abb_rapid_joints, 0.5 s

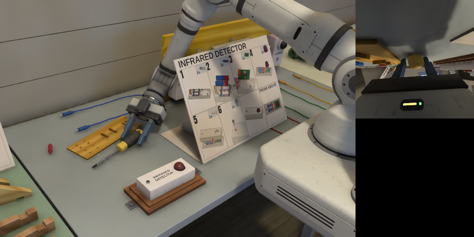R joints -8 66 90 63 63 25, 552 249 17, -30 76 -57, -93 -37 0, 46. Torso joints 593. Base. Camera -181 774 631, 62 -60 -51, -66 -74 6
MoveAbsJ [-8.0,66.3,90.1,63.2,63.2,25.4], vmax, fine, tool0;
g_MoveTo 46.5;
Set_torso [593.4];
Set_base [0.0,0.0,0.0];

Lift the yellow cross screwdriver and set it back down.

MoveAbsJ [-7.9,66.3,90.3,63.2,63.2,25.4], vmax, fine, tool0;
g_MoveTo 30.4;
